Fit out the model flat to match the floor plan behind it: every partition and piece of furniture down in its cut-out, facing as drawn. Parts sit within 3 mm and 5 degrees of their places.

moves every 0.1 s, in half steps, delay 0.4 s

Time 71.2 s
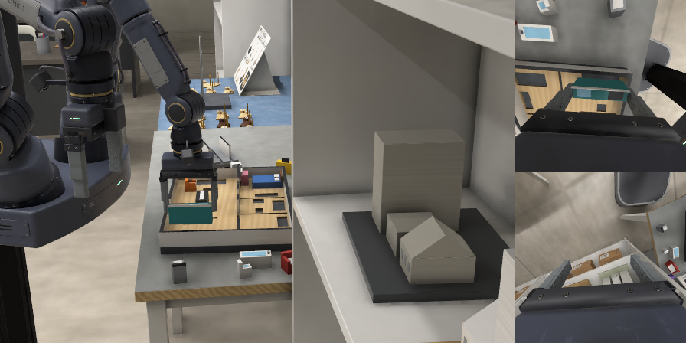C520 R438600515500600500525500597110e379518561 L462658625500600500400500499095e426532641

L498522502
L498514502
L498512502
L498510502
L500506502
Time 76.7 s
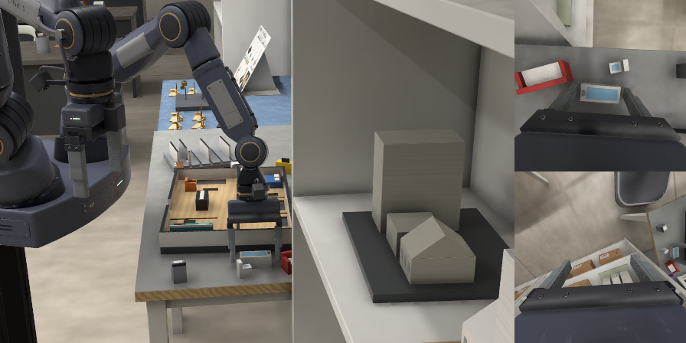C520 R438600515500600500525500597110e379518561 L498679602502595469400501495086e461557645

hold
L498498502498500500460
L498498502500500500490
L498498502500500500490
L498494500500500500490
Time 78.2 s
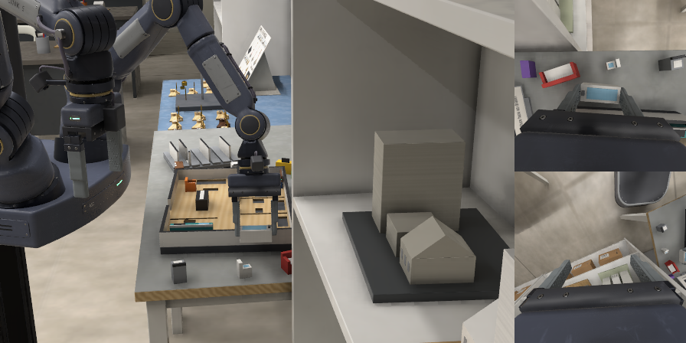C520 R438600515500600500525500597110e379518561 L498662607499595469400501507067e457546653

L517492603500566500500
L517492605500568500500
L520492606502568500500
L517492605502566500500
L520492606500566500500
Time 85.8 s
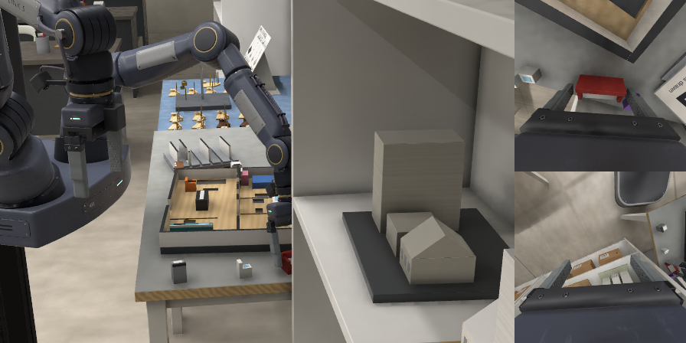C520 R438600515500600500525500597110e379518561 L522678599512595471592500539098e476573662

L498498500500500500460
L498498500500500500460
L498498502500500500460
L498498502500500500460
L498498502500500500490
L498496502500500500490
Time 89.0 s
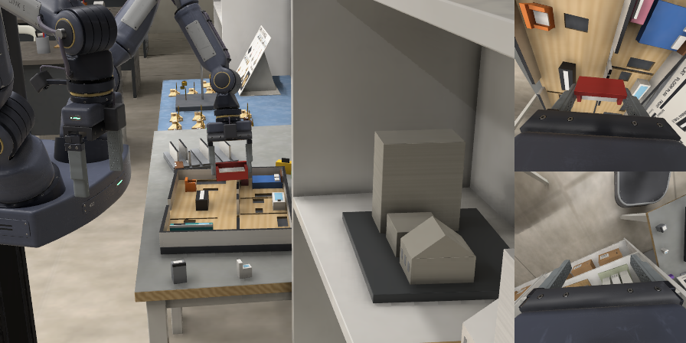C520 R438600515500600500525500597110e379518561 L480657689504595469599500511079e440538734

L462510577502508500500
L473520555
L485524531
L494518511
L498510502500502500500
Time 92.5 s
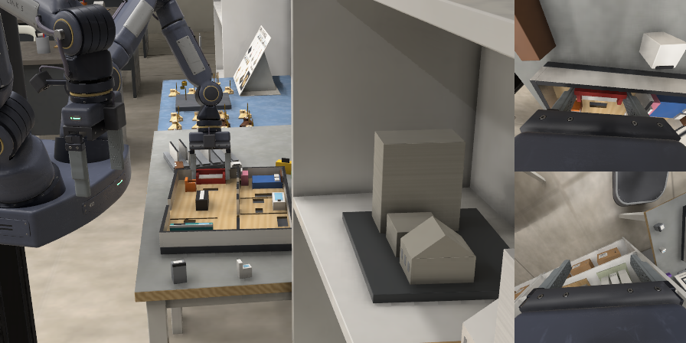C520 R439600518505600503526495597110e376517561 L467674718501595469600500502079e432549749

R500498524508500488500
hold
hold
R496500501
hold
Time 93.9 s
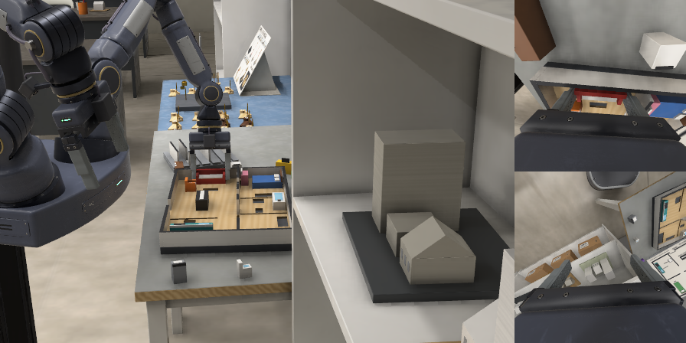C520 R439600531523596515524479595110e364517563 L467674718501595469600500502082e433549750

L498486500
L498474500
L498454500
L498438502
L494436515502498500500
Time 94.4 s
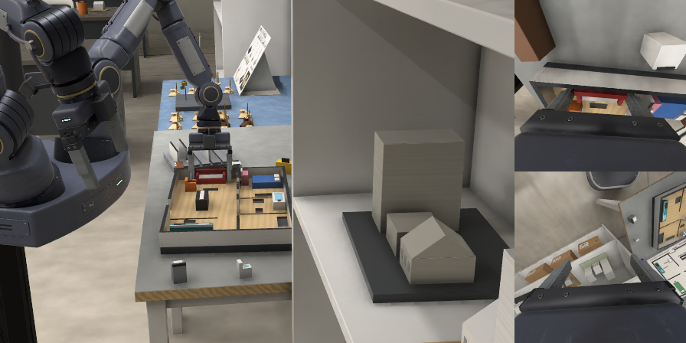C520 R439600531523596515524479595110e364517563 L467674718501595469600500502089e432548749

L493442534504496499460
L492460560508492501460
L490480585510490500460
L485496604512488502500
L484502610514486502460
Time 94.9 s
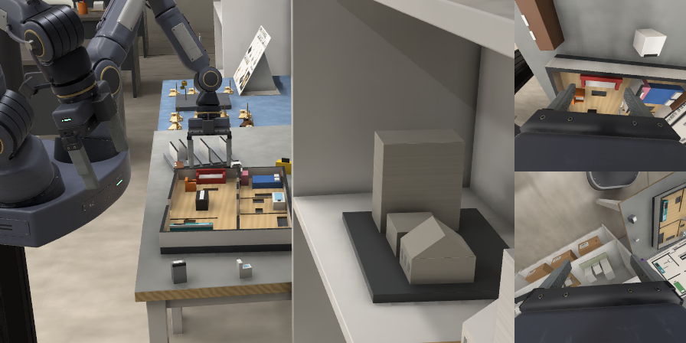C520 R439600531523596515524479595110e364517563 L467661720501596471600500503089e423538744

L484504612516486501460
L484504612516486501467
L485504614517484503500
L484504612517484503500
L483506606517486503500
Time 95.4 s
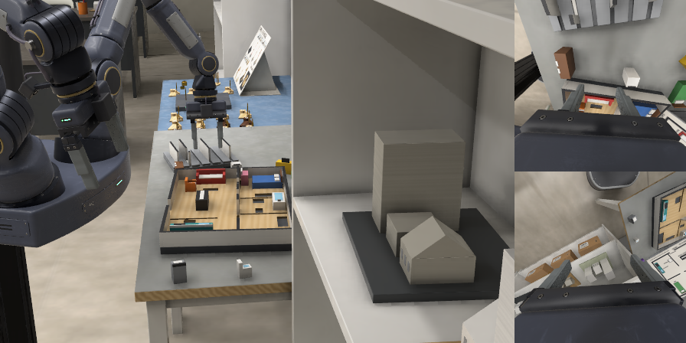C520 R439600531523596515524479595110e364517563 L464657745503598481599500514049e418536744

L485510596515488504500
L490516575511490502500
L492522550509494503500
L494522525
L497518509
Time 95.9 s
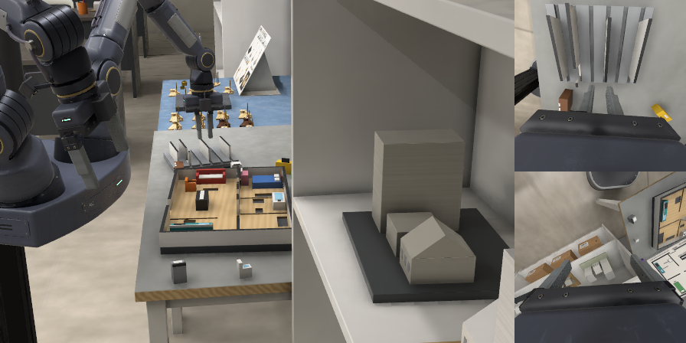C520 R439600531523596515524479595110e364517563 L460659774501600495596500527018e418541749

hold
hold
hold
L500500500
L500506500e495506507
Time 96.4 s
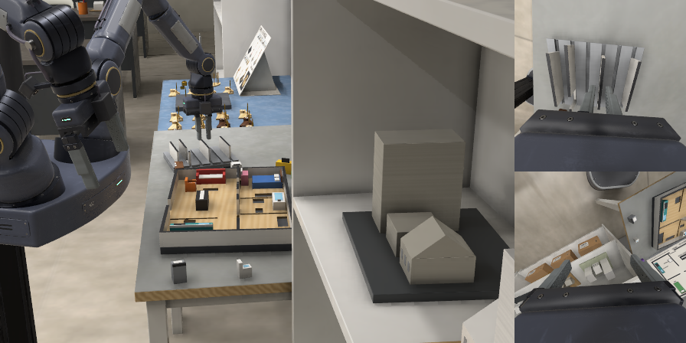C520 R439600531523596515524479595110e364517563 L459664783500600500595500530018e420545752

L500516500
L500526498
L500536498
L500540498500500498500
L498532498
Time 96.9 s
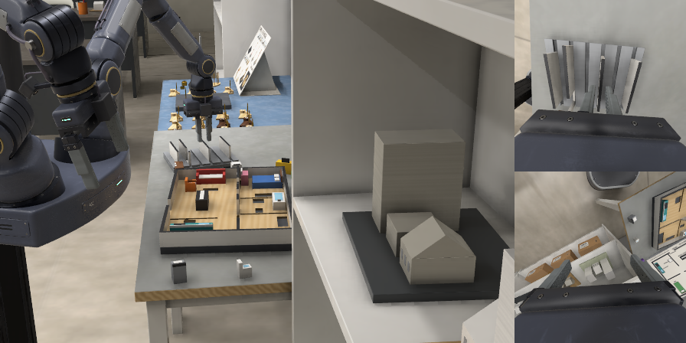C520 R439600531523596515524479595110e364517563 L459666783500600500595500530018e420546753

L498520500500500500482
hold
hold
hold
hold
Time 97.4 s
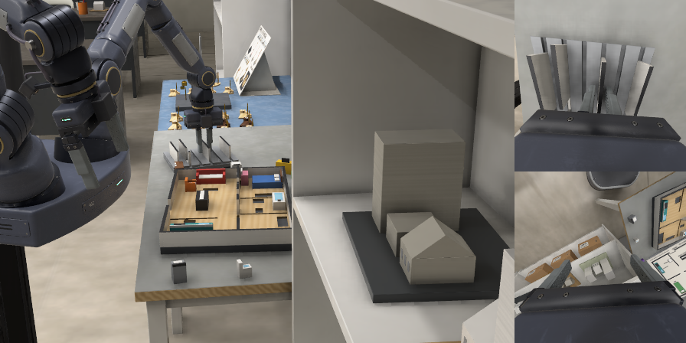C520 R439600531523596515524479595110e364517563 L459674783500600500595500530018e422552756

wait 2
L498488498
L499474496
L504458487502506500500
L510448474500516500500
L522454448500530500500
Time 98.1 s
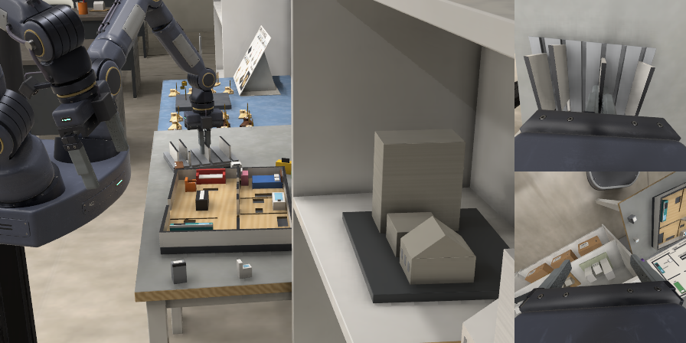C520 R439600531523596515524479595110e364517563 L459675783500600500595500530005e422552756

L534464421500542500500
L542476402500552500500
L545482395500558500500
L547486393500560500500
L547486393498558500500
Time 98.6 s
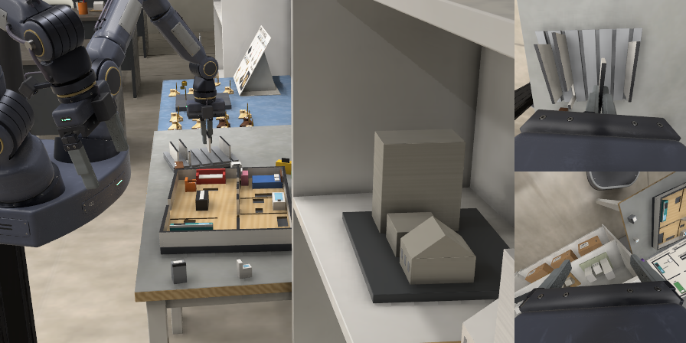C520 R439600531523596515524479595110e364517563 L464663773500600501599500511005e422543750

L547486393498558500500
L547486391500560500500
L547484391500562500500
L547484393500560500500
L547486393498560498500
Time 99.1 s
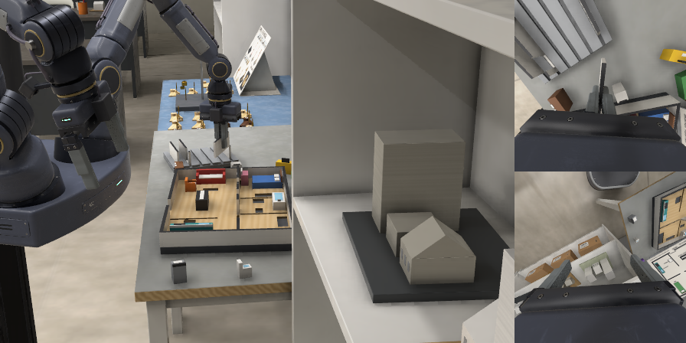C520 R439600531523596515524479595110e364517563 L476660745500600500591500459005e428539743

L547486391498560498500
L547486391500560500500e550524484
L547486391500560500500
L545488395500558500500
R498498500 L542492402500554498500
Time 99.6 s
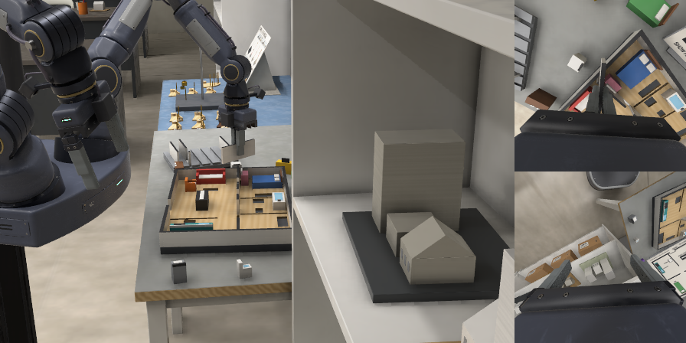C520 R439600531523596515524479595110e364517563 L489656717500600500556500417005e439541738

L533502419500544498500
L523514445500530500500
L513520469500516500500
L504518489
L498510500498502498500
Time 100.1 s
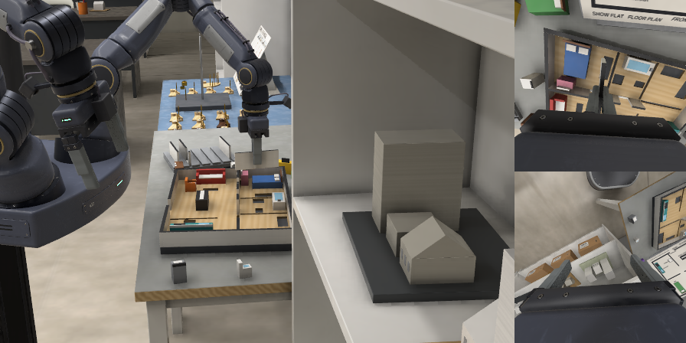C520 R439600531523596515524479595110e363517563 L501654691500600500510500400005e453548731

hold
L498498500500500500500
hold
L498498500
hold
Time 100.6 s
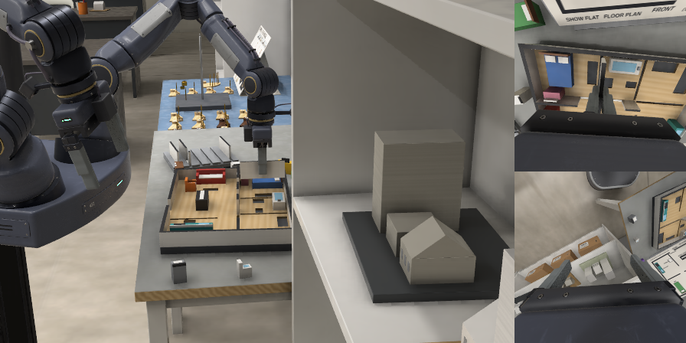C520 R439600531523596515524479595110e363517563 L502658687501600500502500400005e457552730

hold
hold
L498500502
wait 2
L498498500
hold
L498500500
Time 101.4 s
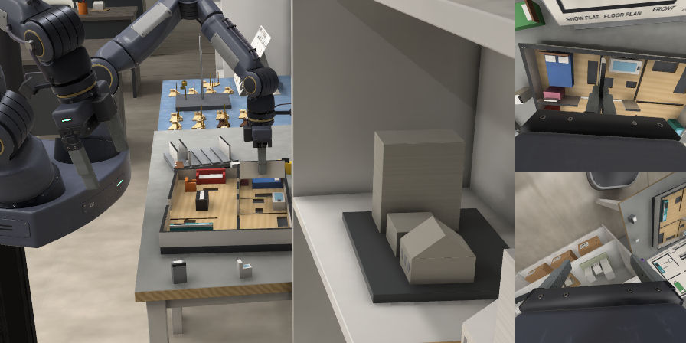C520 R439600531523596515524479595110e363517563 L502658687500600500502500400005e457552730

L498506500
L498522500
L498544500
L498552500
L498544500
L498528500
L498520500
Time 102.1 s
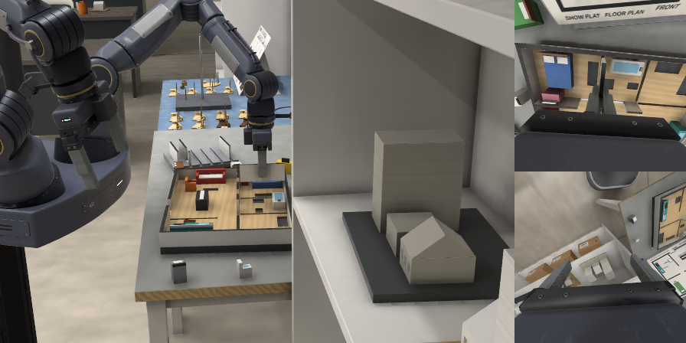C520 R439600531523596515524479595110e363517563 L502663687500600500502500400005e459554730

L498514500
L498512500
L498508500
hold
hold
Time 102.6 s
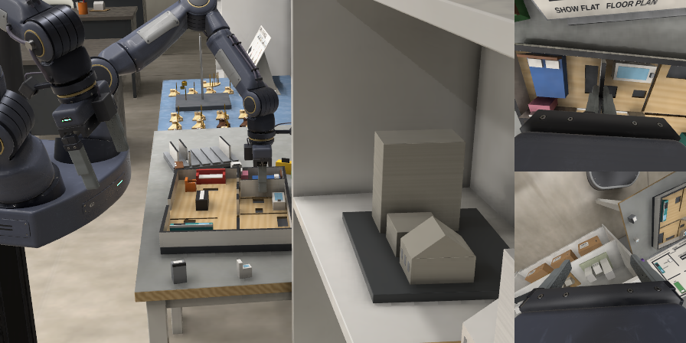C520 R439600531523596515524479595110e363517563 L502671687500600500502500400005e463559729

hold
L498500502
L500504502500500500514
L498504500500500500511
L498500500
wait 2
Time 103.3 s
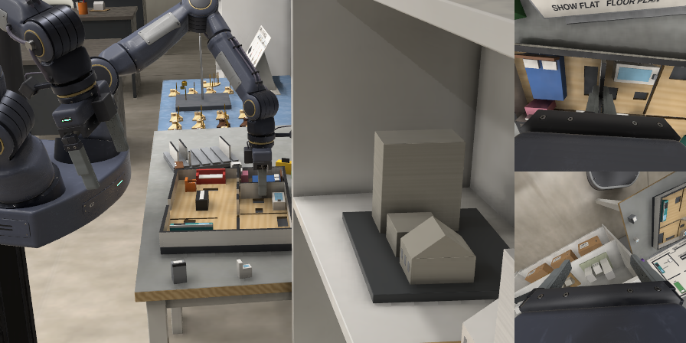C520 R439600531523596515524479595110e363517563 L502673687500600500502500400005e464560729

hold
L498496500
L498486500
L500472500
L500454502e483478507
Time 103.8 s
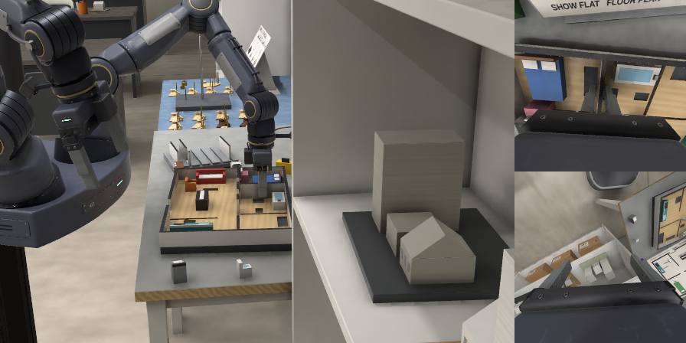C520 R439600531523596515524479595110e363517563 L502673687500600500502500400016e464560729

L501440504500496500500e475472510
L504440512500486500500
L510452521500476500538
L520474533500460500500
L528490546500446500500
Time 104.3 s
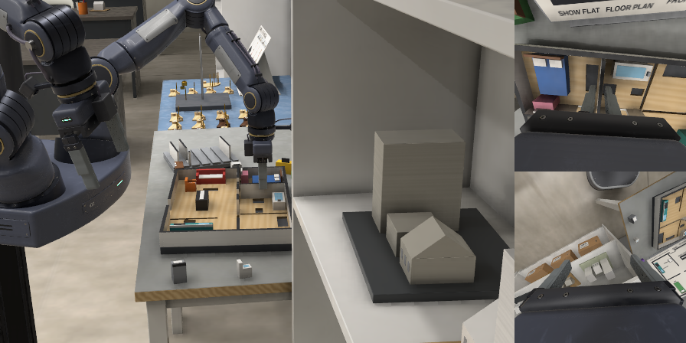C520 R439600531523596515524479595110e363517563 L503664688500600500503500400016e460555730

L531502552500440500500
L533506553500438500500
L534506555500436500500
L532506556500436500500
L534508555500434500500
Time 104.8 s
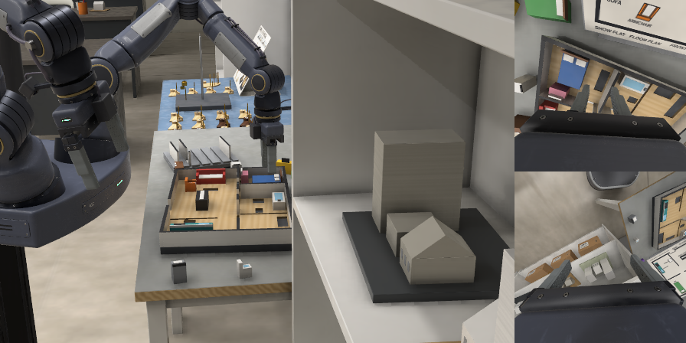C520 R439600531523596515524479595110e364517563 L508658697500600500540500408053e456552732

L534508555500436500500
L534506555502436500500
L532506556502436500500
L533506553500436498500
L531508554500438498500
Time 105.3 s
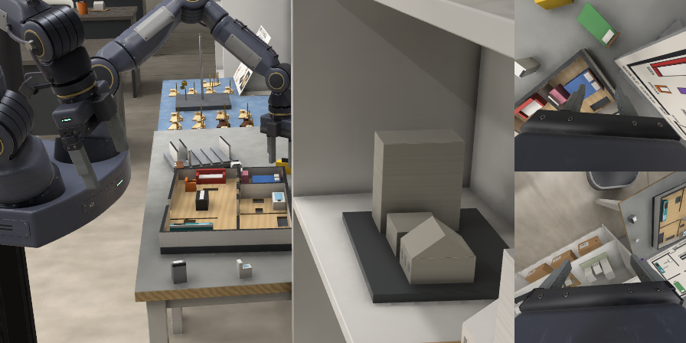C520 R439600531523596515524479595110e363517563 L517660710500600500581500441054e458554732

L531510552500440500500e515530506
L528512548500444500500e517532503
L523520539500456500500e516532501
L514524524502470500500e514530500
L508524513502484500500e510522498
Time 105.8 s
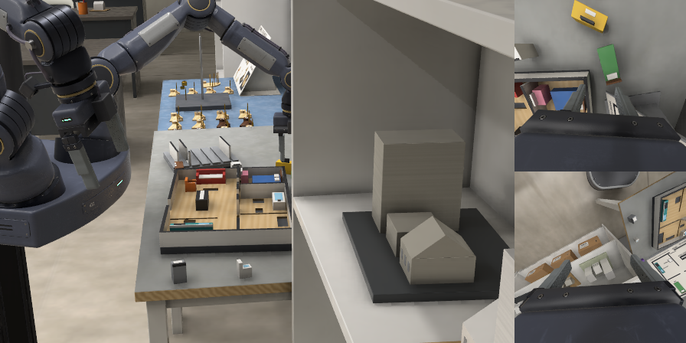C520 R439600531524596515524479595110e363517563 L526663725500600500600500500054e461561733

L503516504
L498508500
L498502498500500498500
hold
hold
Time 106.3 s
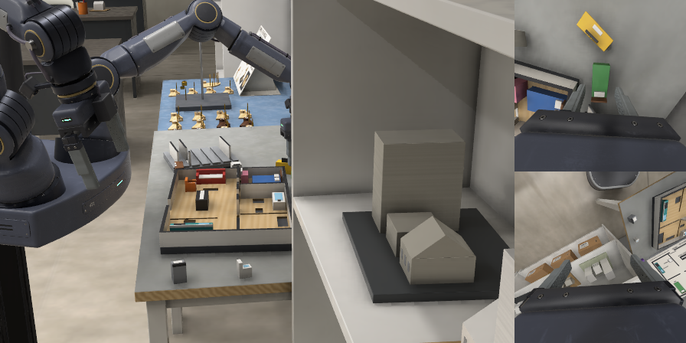C520 R439600531523596515524479595110e363517563 L530668731500600500597500525054e465567733

L498498500
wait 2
L498502500
L496510501500498500500
L496520501
L496530501
L498538502
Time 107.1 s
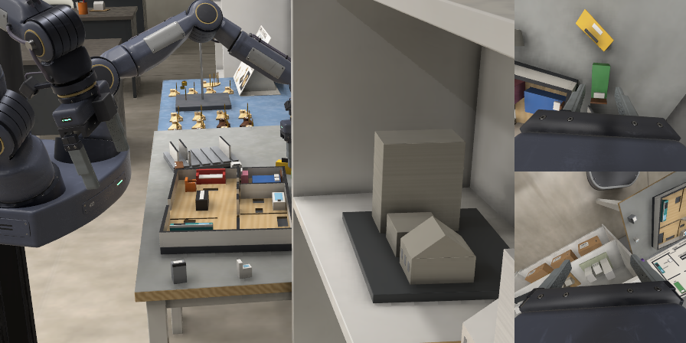C520 R439600531523596515524479595110e363517563 L530669731500600500597500525054e464567733

L498536500
L498524500
L498512500
L498504500
hold
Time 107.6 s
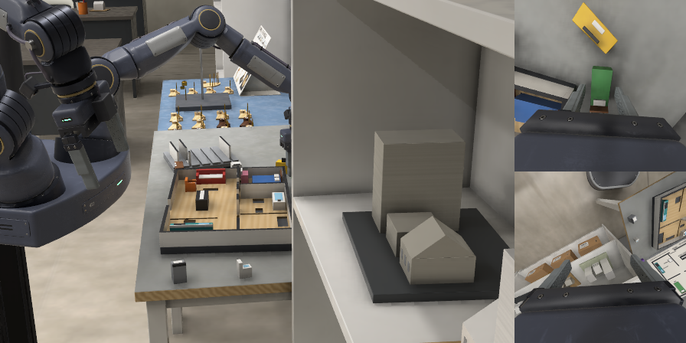C520 R439600531523596515524479595110e363517563 L530677732500600500597500526054e466573733

L498498498500500502460
L498498500500500500460
L498498498500500500460
hold
L500498500500500500460
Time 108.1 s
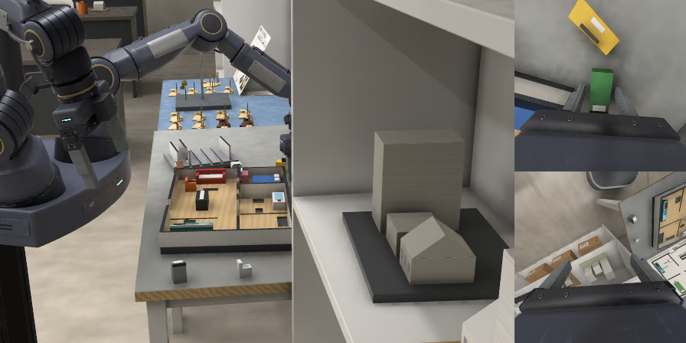C520 R439600531523596515524479595110e363517563 L530679732500600500597500526054e467574733

L498498500500500500490
L498496500500500500490
L498488500500500500490
L498476500
L498454498
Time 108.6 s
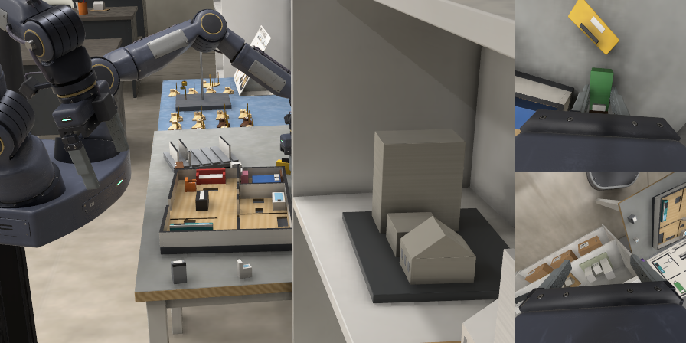C520 R439600531523596515524479595110e363517563 L530679732500600500597500526035e467574733

L498434498
L497420494500498500500
L491422485500494500500
L482438464500486500500
L470458444500478500500
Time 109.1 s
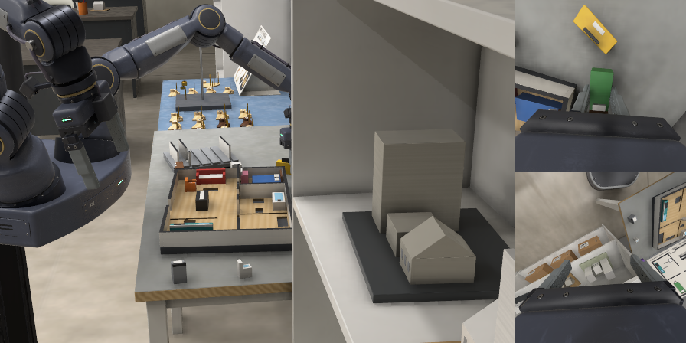C520 R439600531523596515524479595110e363517563 L530671732500600500597500526035e465568733

L461478423500470500500
L454490406500464500500e493458469
L449496399500460502500
L449498399500460500500
L449498399500460500500
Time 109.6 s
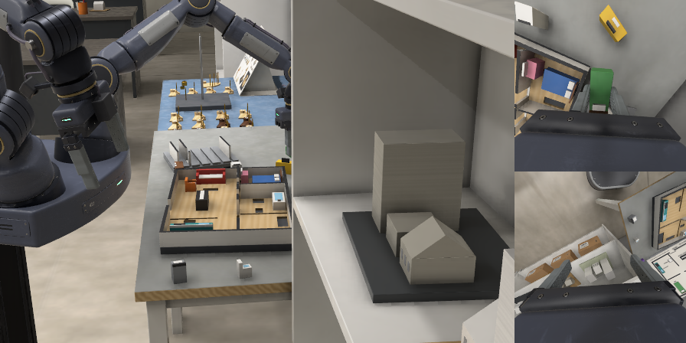C520 R439600531523596515524479595110e363517563 L526657723500600500593500538035e461557730

L449498399498460500500
L451498401498460500500
L455498400500460500500
L464498394500460500500
L478498394500460500500
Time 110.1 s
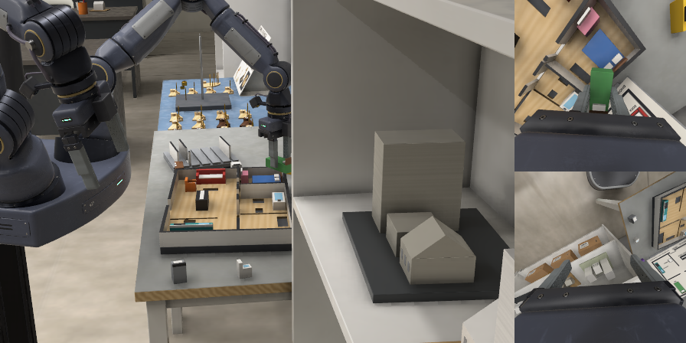C520 R439600531523596515524479595110e364517563 L512657694500600500571500570035e460545717

L490498390498460500500
L500498392498460500500
L504498390500460500500e520516426
L504498390500460500500
L505502394500462500500
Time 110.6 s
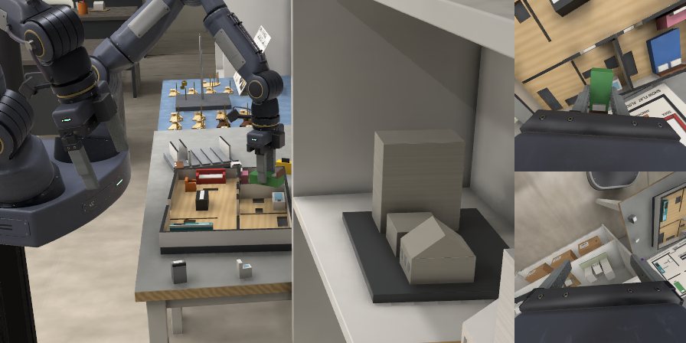C520 R439600531523596515524479595110e364517563 L505657666500600500542500591035e462541699

L504506404498466500500
L503514422498472498500
L502520449500482498500
L500520476500490500500
L501516492
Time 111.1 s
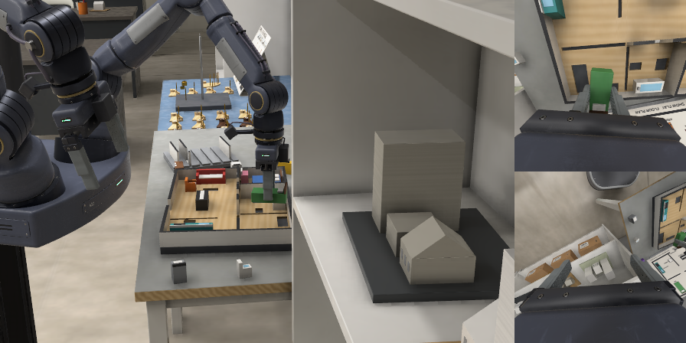C520 R439600531523596515524479595110e363517563 L506658638499600500508500600035e466546679

L500508502
L498502502
hold
hold
L498504502
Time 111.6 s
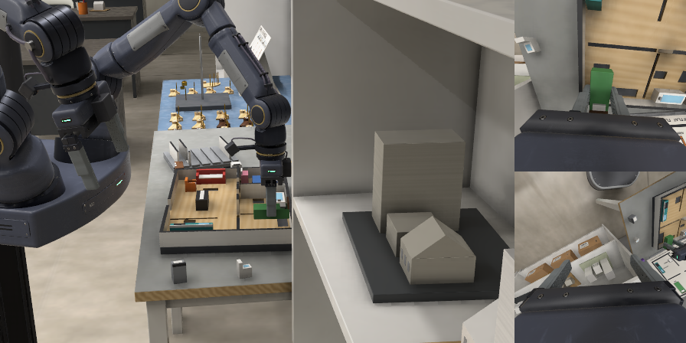C520 R439600531523596515524479595110e363517563 L507662631499600500499500600035e468549672

L498510502
L501526504
L501538504
L500538502500500498500
L498528500
L498518500
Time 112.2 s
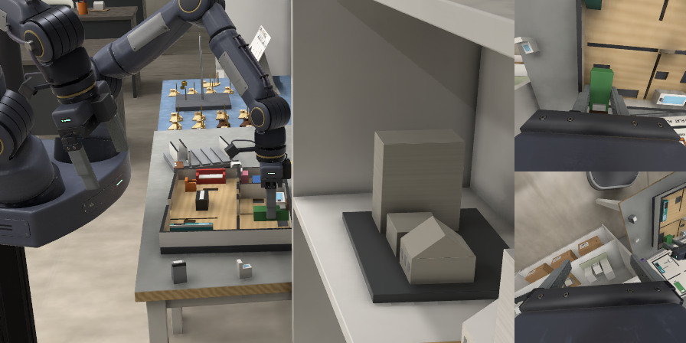C520 R439600531523596515524479595110e363517563 L507664631499600500499500600035e469551672

L498514502
L498512502
L498512502
hold
hold
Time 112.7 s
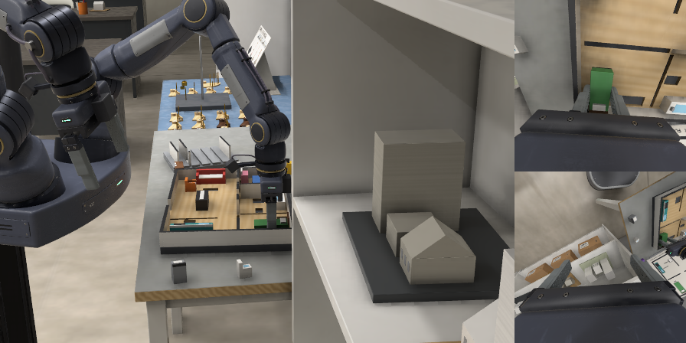C520 R439600531523596515524479595110e363517563 L507672631500600500499500600035e471556669

hold
L498502502
L498504502500500500514
L498506502500500500509
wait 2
L500496500
L498486500
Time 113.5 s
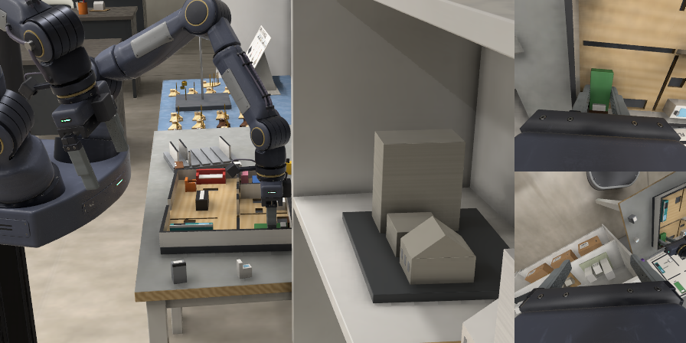C520 R439600531523596515524479595110e364517563 L507674631500600500499500600035e472557669

L498472500
L496452501
L495438497500502500500
L484438487500512500500
L465450475500526500503
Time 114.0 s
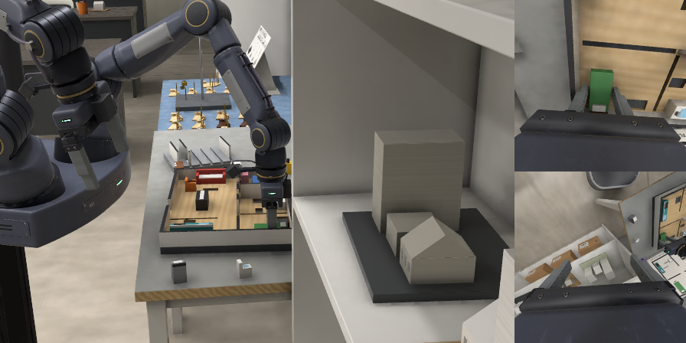C520 R439600531523596515524479595110e363517563 L507673631500600500499500600044e471556669

L446470456500542500500
L429488441500552500500
L420502432500558500500e491500469
L417504431500562500500
L416506431500564500500
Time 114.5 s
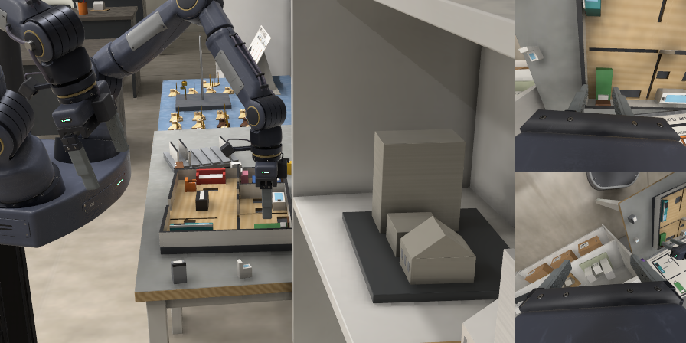C520 R439600531523596515524479595110e363517563 L502660627500600500512500599044e465547670

L415506429500564500500
L413506427500566500500
L417506431500564500500
L420508434500560500500
L427512439498556502500
